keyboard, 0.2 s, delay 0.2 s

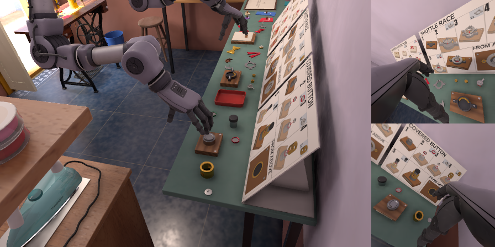R -38 497 591, 0 100 0, 96 0 -30, 96, tips 15 -12 123, 26 105 124, 5 106 125, -16 106 122, -40 102 103. L 158 485 1136, 0 100 0, -93 0 -37, 96, tips 15 12 123, 26 -105 124, 5 -106 125, -16 -106 122, -40 -102 103. Base. Camera 696, -6 65 76, 100 10 0

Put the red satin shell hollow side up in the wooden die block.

L> r1
